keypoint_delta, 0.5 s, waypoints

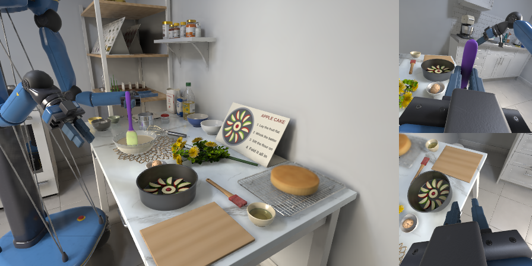R -337 250 641, 65 70 -31, -43 0 -90, 25. L -332 247 1084, 18 -3 -98, -98 0 -18, 19. Base. Camera 502, 0 34 94, 100 0 0

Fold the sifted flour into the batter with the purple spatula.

R501500500 L489544564520484504481484498 B500500500
